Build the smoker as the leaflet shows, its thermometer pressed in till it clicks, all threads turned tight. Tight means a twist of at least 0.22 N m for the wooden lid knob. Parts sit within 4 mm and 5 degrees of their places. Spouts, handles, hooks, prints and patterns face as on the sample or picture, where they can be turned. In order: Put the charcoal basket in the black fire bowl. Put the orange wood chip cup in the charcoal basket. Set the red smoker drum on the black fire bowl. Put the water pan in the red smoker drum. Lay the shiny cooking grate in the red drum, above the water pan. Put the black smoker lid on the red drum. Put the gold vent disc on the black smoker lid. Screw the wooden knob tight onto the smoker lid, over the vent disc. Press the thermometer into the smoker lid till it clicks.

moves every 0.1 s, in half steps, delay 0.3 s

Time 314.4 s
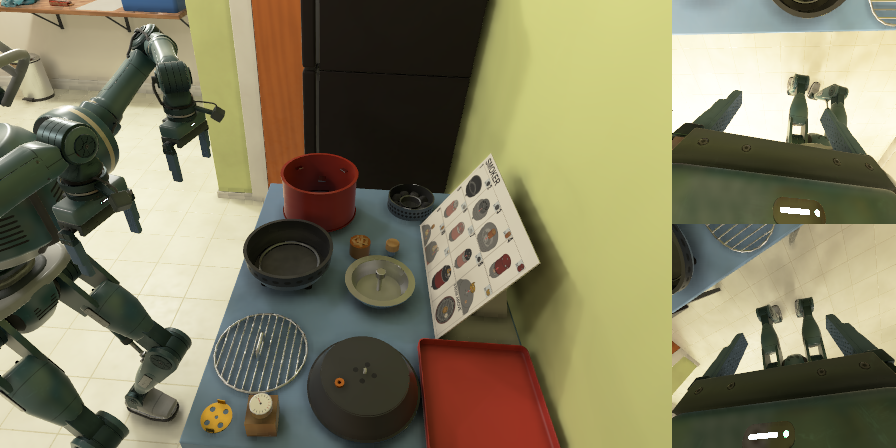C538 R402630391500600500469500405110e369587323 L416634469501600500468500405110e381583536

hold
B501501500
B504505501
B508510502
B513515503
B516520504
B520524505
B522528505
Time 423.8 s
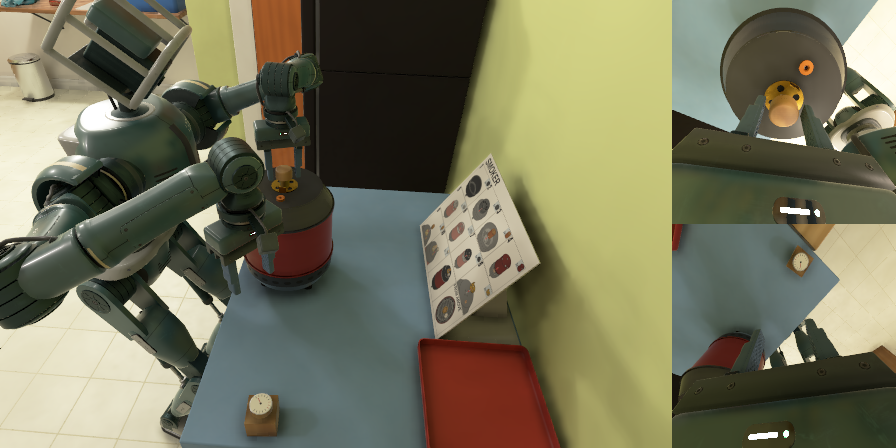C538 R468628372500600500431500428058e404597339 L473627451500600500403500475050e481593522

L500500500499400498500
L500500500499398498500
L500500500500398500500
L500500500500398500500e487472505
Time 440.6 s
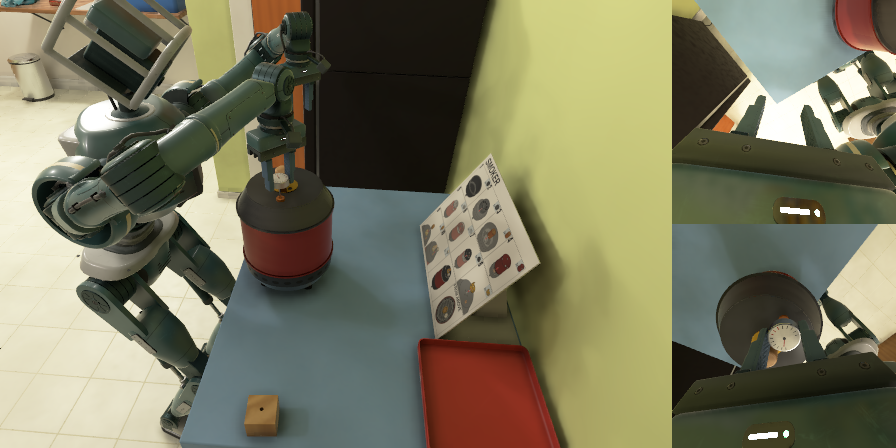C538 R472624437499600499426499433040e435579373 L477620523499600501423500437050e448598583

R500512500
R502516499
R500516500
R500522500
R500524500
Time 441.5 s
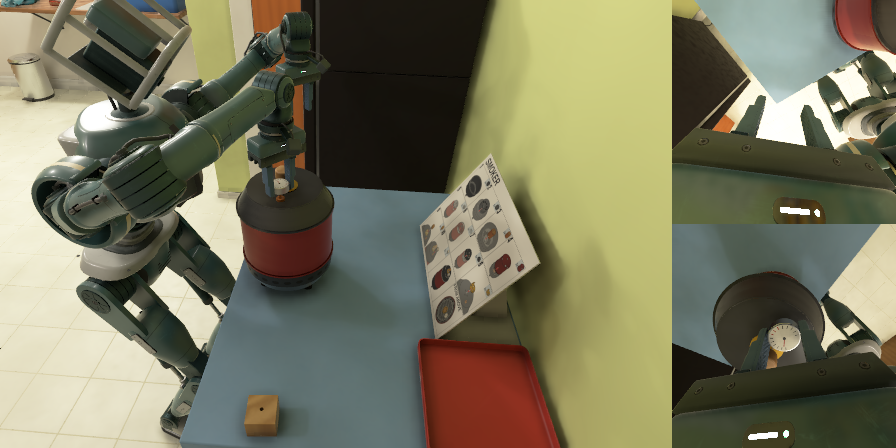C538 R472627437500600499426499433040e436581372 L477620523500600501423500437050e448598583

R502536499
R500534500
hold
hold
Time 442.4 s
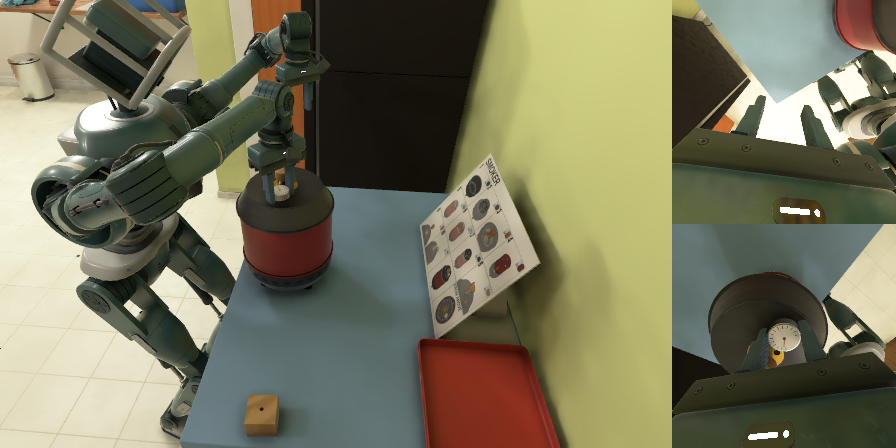C538 R472631437500600499425499433040e436582371 L477620523500600501423500437050e448598583

hold
R500496500
R502484499
R501466497
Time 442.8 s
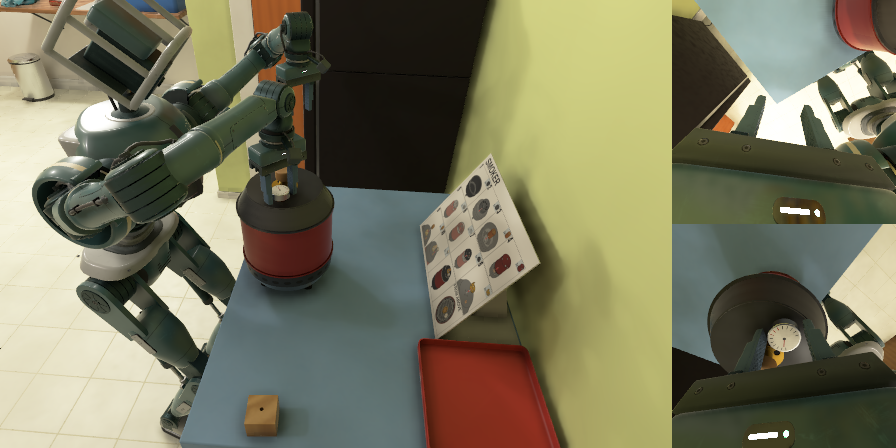C538 R472632437499600500425499433052e436582371 L477620523499600501423500437050e448598583

R499442492
R498430479
R495450446 L500500500
R494478414e460506445
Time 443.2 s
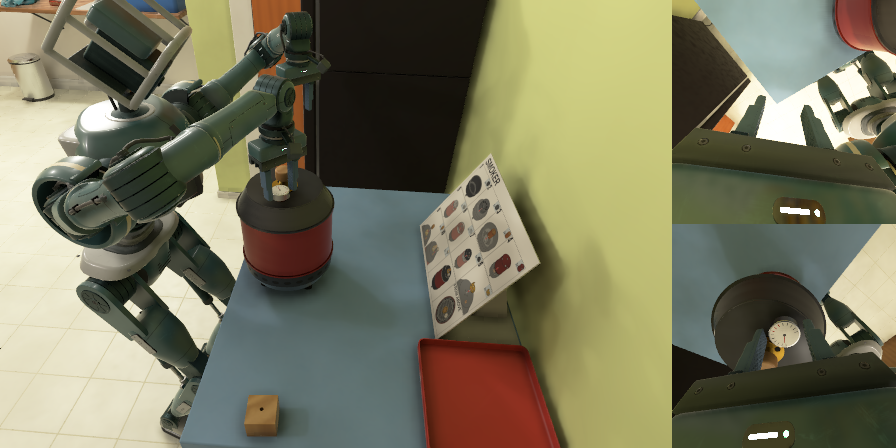C538 R472628437499600500425499433052e435580372 L477620523500600501423500437050e448598583

R492500397e454518432
R492512397e454528432
R493518405e457532440
R493520416e460528452
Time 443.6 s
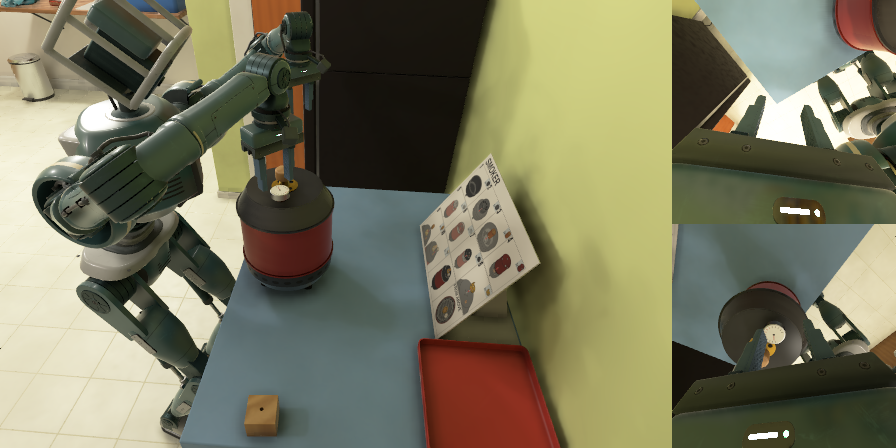C538 R471617426499600500425499433052e429579365 L477620523499600501423500437050e448598583

R494514440
R496508460
R499504483
R500502496
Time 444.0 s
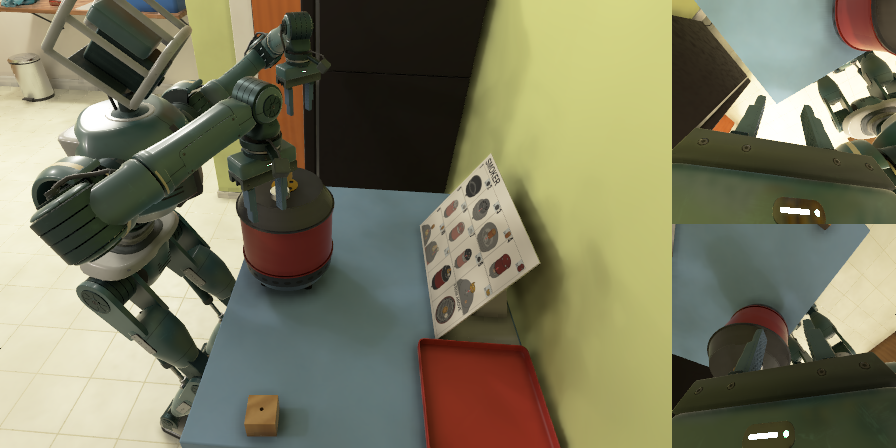C538 R470620405499600500426500433052e420585352 L477620523499600501423500437050e448598583

hold
hold
R500500500
hold
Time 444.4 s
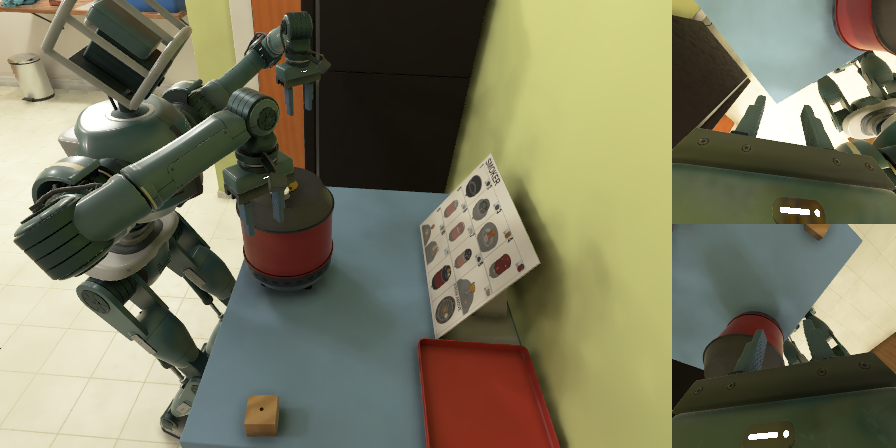C538 R469621399499600500426499433052e417587349 L477620523499600501423500437050e448598583

hold
hold
hold
hold
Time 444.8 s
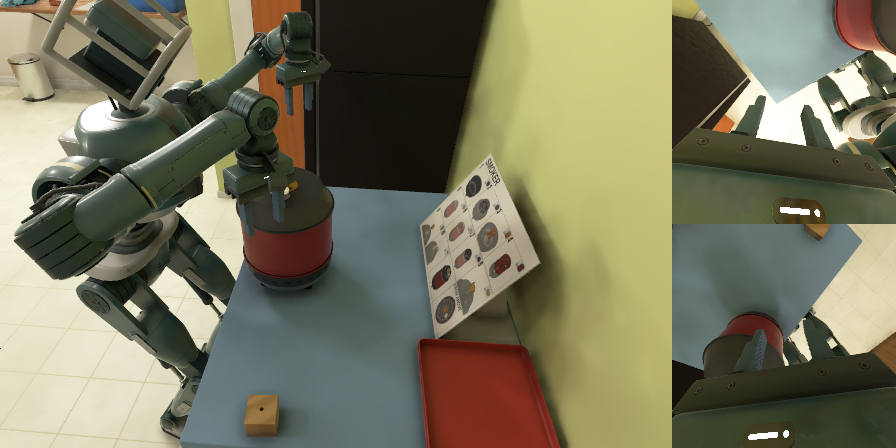C538 R469621400499600500425499433052e417587349 L477620523499600501423500437050e448598583

hold
hold
hold
hold
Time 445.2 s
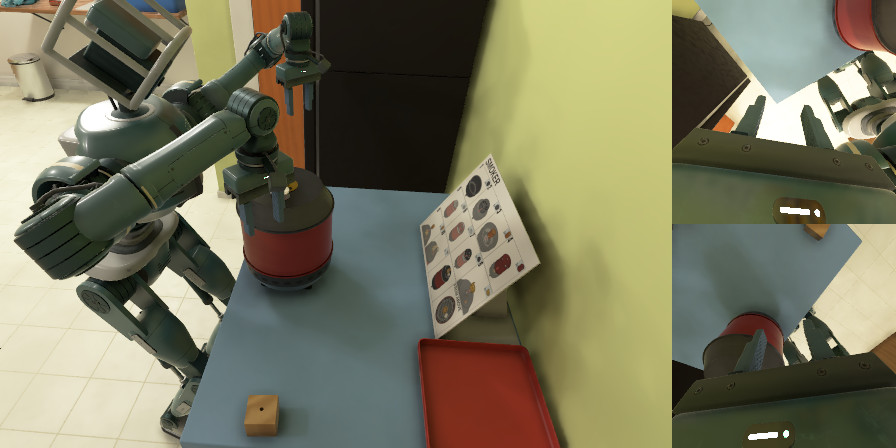C538 R469621400499600500425499433052e417587349 L477620523500600501423500437050e448598583

done
